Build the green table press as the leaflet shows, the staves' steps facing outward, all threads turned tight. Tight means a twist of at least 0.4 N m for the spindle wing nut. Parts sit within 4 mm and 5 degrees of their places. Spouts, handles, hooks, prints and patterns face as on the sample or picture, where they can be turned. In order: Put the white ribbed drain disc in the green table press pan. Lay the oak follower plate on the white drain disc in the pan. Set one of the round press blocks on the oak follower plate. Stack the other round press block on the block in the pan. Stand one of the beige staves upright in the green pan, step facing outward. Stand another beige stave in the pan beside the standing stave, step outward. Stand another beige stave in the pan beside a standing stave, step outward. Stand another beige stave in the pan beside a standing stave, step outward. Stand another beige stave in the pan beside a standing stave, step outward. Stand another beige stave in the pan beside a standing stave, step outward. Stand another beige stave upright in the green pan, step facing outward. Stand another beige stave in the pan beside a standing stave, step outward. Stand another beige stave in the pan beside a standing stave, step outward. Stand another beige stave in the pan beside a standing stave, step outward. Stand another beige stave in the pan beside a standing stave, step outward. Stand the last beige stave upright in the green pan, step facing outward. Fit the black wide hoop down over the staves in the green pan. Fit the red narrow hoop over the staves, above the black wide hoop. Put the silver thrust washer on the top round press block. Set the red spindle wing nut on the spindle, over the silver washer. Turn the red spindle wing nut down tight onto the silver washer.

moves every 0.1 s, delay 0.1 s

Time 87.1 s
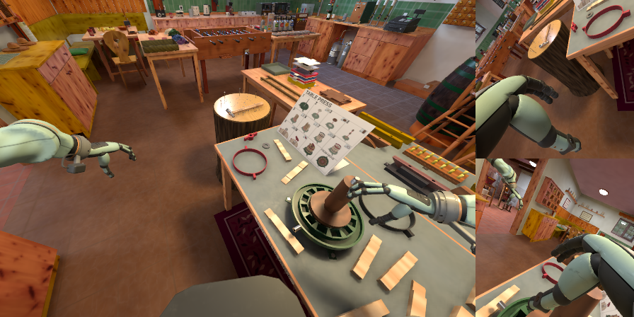C546 R579590295445583504441457568067t513499605i520579606m505579605e629573210 L408598334500600500461500408066t513500604i520422606m505421605e372532251 E493540

hold
hold
hold
hold
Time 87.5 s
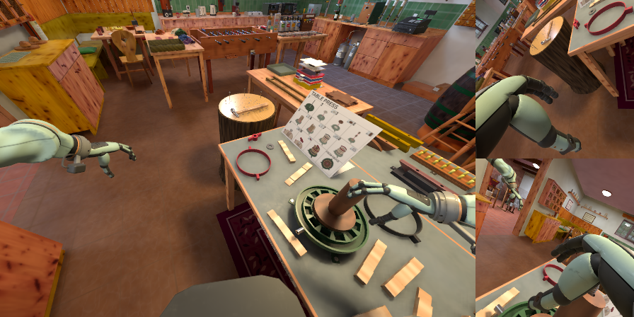C546 R579590296445583504441457568067t513499605i520579606m505579605e629573210 L408598334500600500461500408066t513500604i520422606m505421605e372532251 E493540

hold
E491499
E468495
E437490
E412486
